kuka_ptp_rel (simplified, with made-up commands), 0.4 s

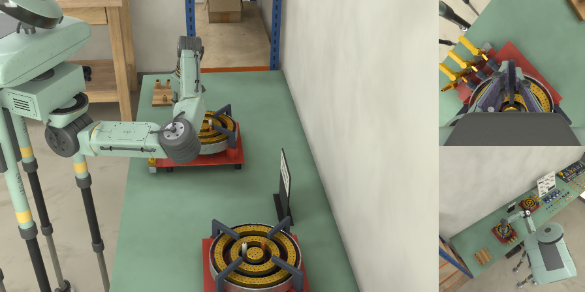R joints 2 97 -66 117 117 -97 -43, 393 352 125, -23 8 -97, 29 96 1, 9. Torso joints 619. Base. Camera 1183 -987 1005, -36 75 -56, 90 43 -1

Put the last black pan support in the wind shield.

PTP_REL {A1 0.02, A2 -0.02, A3 0.17, A4 0.00, A5 0.16, A6 -0.06, A7 0.05}
GRIP(21.7)
